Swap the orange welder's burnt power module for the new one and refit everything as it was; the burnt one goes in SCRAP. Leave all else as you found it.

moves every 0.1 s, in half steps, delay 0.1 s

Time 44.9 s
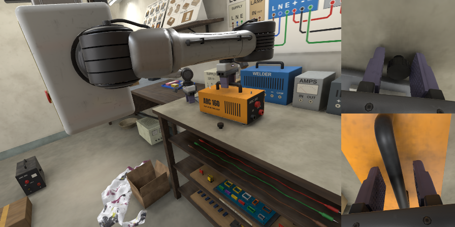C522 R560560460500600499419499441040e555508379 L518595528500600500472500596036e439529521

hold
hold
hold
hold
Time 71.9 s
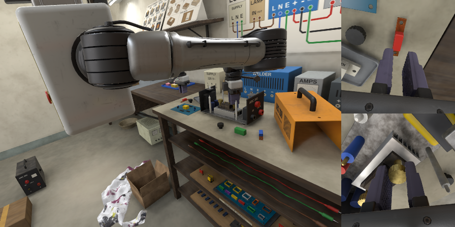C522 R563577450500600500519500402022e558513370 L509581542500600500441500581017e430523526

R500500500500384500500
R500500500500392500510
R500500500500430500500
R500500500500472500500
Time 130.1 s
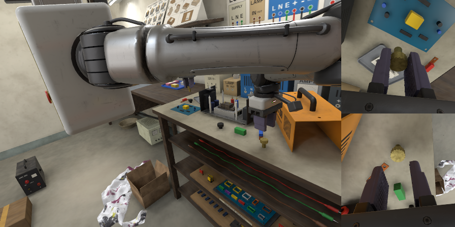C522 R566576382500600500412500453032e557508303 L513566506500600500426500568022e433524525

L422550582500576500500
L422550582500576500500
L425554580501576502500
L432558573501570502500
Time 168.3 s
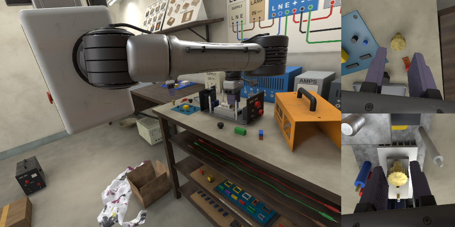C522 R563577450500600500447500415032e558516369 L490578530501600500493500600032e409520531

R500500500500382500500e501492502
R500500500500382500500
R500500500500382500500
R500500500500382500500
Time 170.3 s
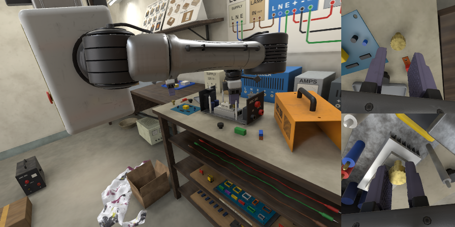C522 R563577450500600500464500407022e558516369 L490578530501600500493500600032e409520531

R500500500500618500500
R500500500500618500500
R500500500500618500500
R500500500500618500500e499508498
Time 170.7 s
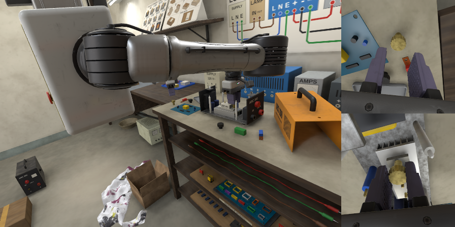C522 R563577450500600500406500466022e558518369 L490578530501600500493500600032e409520531

R500500500500618500500
R500500500500618500500e499504496
R500500500500620500500
R500500500500618500500
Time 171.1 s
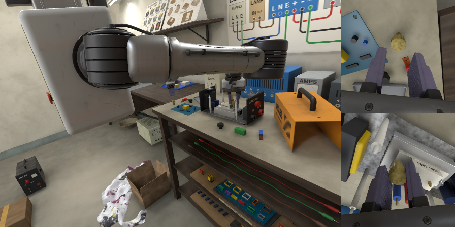C522 R563577450500600500413500549022e558519369 L490578530501600500493500600032e409520531

R500500500500618500500e499508498
R500500500502618499500
R500500500500618500500e499504496
R500500500500620500500
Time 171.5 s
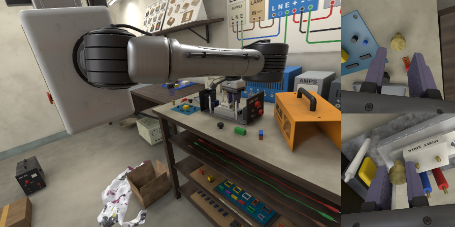C522 R563577450500600500480500598022e557521369 L490578530500600500493500600032e409520531

R500500500500618500500
R500500500500618500500
R500500500500618500500e499506498
R500500500500610500510
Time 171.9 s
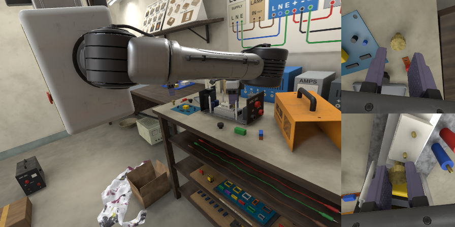C522 R563577450500600500562500579022e557523369 L490578530500600500493500600032e409520531

R500500500500572500500
hold
hold
R500500500500500500500
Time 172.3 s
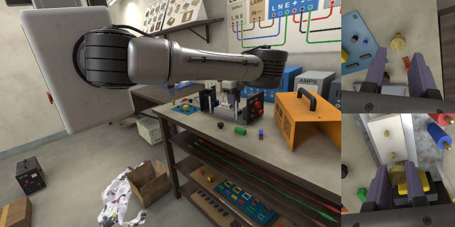C522 R563577450500600500583500556029e557524368 L490578530501600500493500600032e409520531

hold
hold
hold
R500500500500452500500
R500500500500404500500
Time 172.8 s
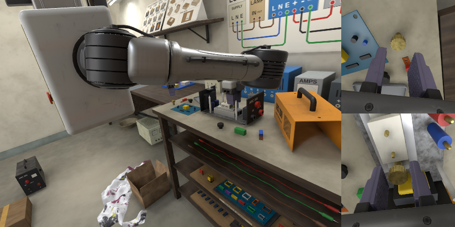C522 R563577450500600500582500558032e557524368 L490578530501600500493500600032e409520531

R500498500500382500500e503486500
R500498500500382500500
R502500499500382500500
R500500500500382500500e503488500
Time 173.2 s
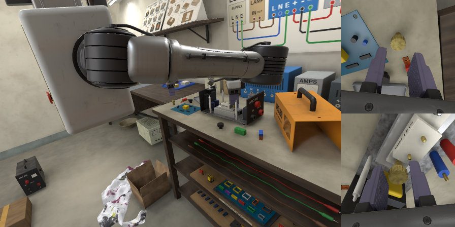C522 R563577450500600500500500600032e557522368 L490578530501600500493500600032e409520531

R500500500500382500500
R500500500500382500500
R500500500500382500500e502486503
R500500500500382500500
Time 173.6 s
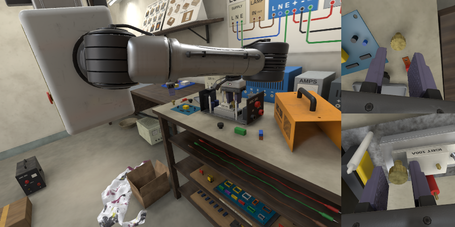C522 R563577450500600500424500565032e558519369 L490578530500600500493500600032e409520531

R500500500500382500500
R500502500499382498500
R500500500499382498500
R500500500500382500500e502488499
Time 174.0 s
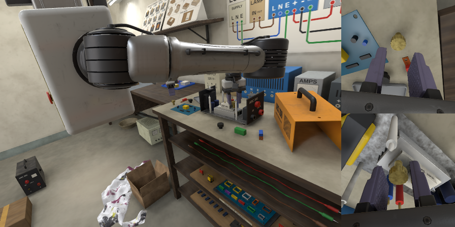C522 R563577450500600500401500485032e558518369 L490578530501600500493500600032e409520531

R500500500500382500500
R500498500500382500500
R500500500500382500500
R500500500500382500500e501490502
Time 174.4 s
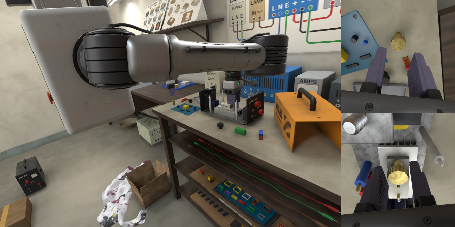C522 R563577450500600500447500415032e558517369 L490578530501600500493500600032e409520531

R500500500500382500500
R500498500500382500500
R500500500500382500500
R500500500500382500500e501492504
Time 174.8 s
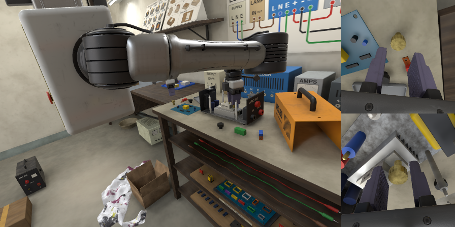C522 R563577450500600500520500402032e558515369 L490578530501600500493500600032e409520531

R500500500500382500500
R500500500500390500468
R500500500500430500500
R500500500500474500500
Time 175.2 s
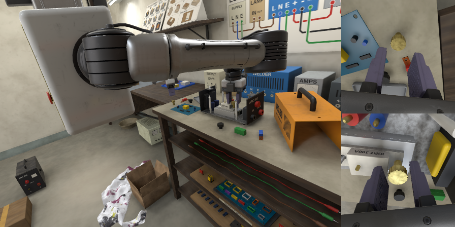C522 R563577450500600500586500449032e558515370 L490578530501600500493500600032e409520531

R500500500502496499500
hold
R500500500500500500500
R500500500500508500500
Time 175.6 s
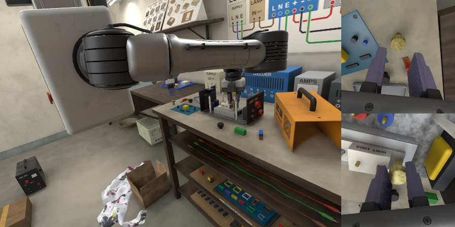C522 R563577450500600500587500450022e558515369 L490578530501600500493500600032e409520531

R500500500500548500500e500498500
R500500500500592500500
R500500500500614500500e500500500
R502500499500618500500
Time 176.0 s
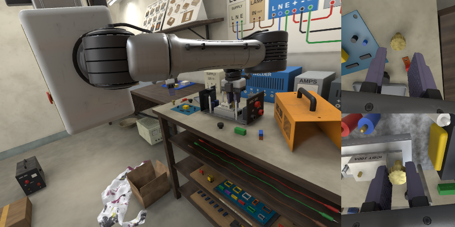C522 R563577450500600500548500412022e558515369 L490578530501600500493500600032e409520531

R500500500500618500500
R502500499500618500500e500504503
R502500499500618500500
R502500499500618500500
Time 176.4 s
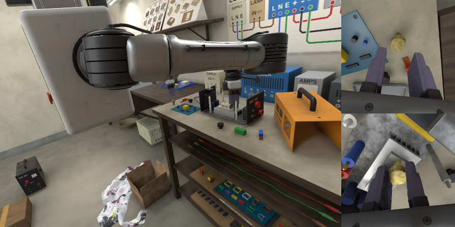C522 R563577450500600500465500406022e558516369 L490578530501600500493500600032e409520531

R502500499500618500500e499506496
R502500499500618500500
R502500499500618500500
R502500499500618500500e499506496
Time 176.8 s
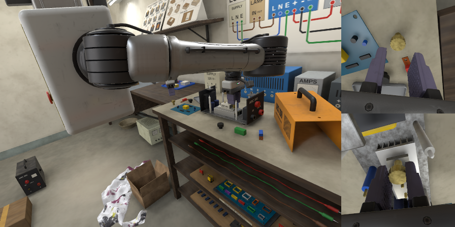C522 R563577450500600500410500456022e558517369 L490578530501600500493500600032e409520531

R502500499500618500500
R502500499500618500500e499506496
R500500500500620500500
R500500500500618500500e499504496
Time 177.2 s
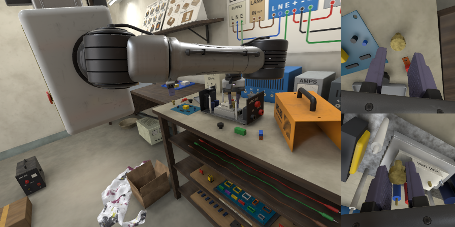C522 R563577450500600500413500549022e558519369 L490578530500600500493500600032e409520531

R499500498500618500500
R499500498500618500500
R499500498500618500500e499508498 L500500500
R500500500500618500500
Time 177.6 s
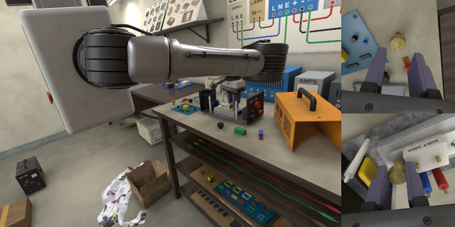C522 R563577450500600500481500598022e557521369 L490578530500600500493500600032e409520531

R500500500500618500500
R500500500500618500500e499508498
R500500500500618500500
R500500500500610500510
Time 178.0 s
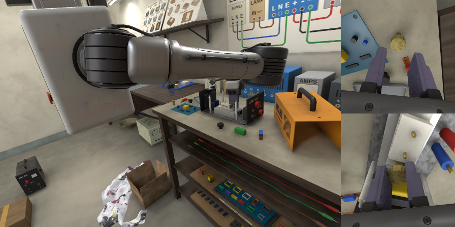C522 R563577450500600500562500578022e557523369 L490578530500600500493500600032e409520531

R500500500500570500500
R500500500500528500500
hold
hold
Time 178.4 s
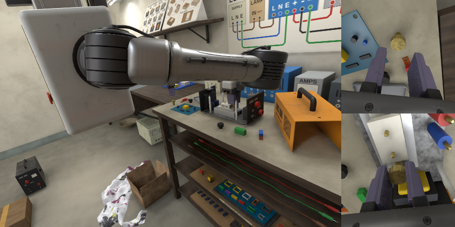C522 R563577450500600500583500555029e557524368 L490578530501600500493500600032e409520531

hold
R500500500500492500500
R500498500500452500500e502492499
R500498500500408500500
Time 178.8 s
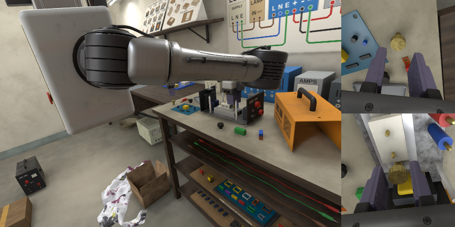C522 R563577450500600500575500566032e557524368 L490578530501600500493500600032e409520531

R500498500500386500500e504482502
R500500500500382500500
R500500500500382500500
R500500500500382500500
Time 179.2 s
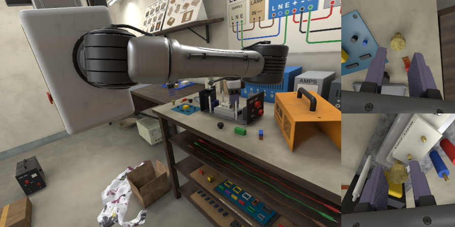C522 R563577450500600500511500599032e557521369 L490578530501600500493500600032e409520531

R500500500500382500500e502488503
R500500500500382500500
R500500500500382500500
R500500500500382500500e501490502
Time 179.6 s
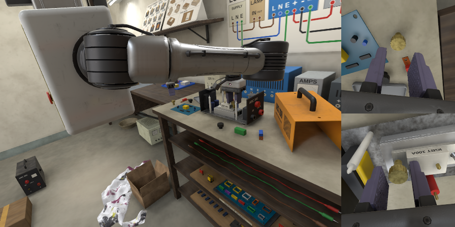C522 R563577450500600500424500565032e558520369 L490578530501600500493500600032e409520531

R500500500500382500500
R500500500500382500500
R500502500499382498500
R500500500499382498500e501488502
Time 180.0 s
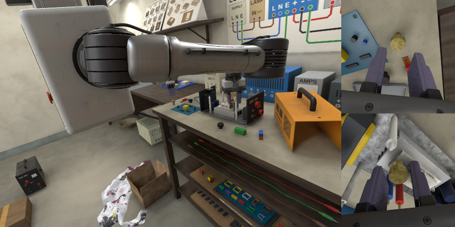C522 R563577450500600500401500485032e558518369 L490578530501600500493500600032e409520531

R500498500500382500500
R500498500500382500500
R500500500500382500500e501492502
R500500500500384500500
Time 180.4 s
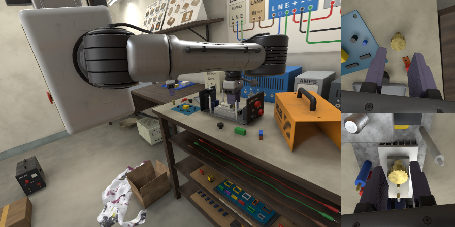C522 R563577450500600500447500415032e558516369 L490578530501600500493500600032e409520531

R500500500500382500500
R500500500500382500500
R500500500500382500500e501490502
R500500500500382500500
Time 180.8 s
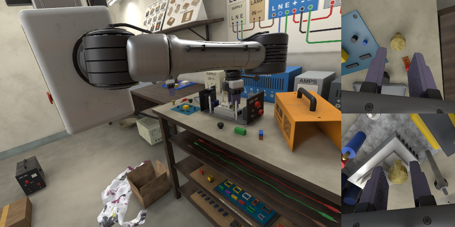C522 R563577450500600500530500404032e558515369 L490578530500600500493500600032e409520531

R500500500500380500500
R500500500500390500468
R500500500500430500500
R500500500500472500500
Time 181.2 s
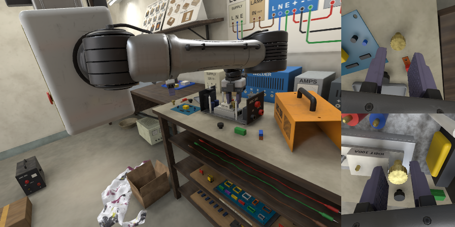C522 R563577450500600500586500449032e558515370 L490578530501600500493500600032e409520531

hold
hold
hold
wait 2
R500500500500548500500e500494500
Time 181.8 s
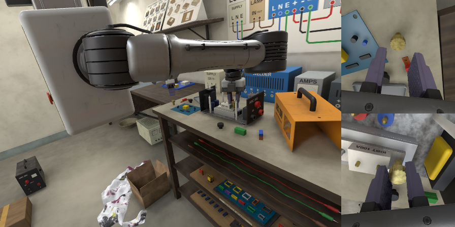C522 R563577450500600500587500451022e558515370 L490578530501600500493500600032e409520531

R500500500500596500500
R500500500500618500500
R502500499500618500500e500504497
R502500499500618500500
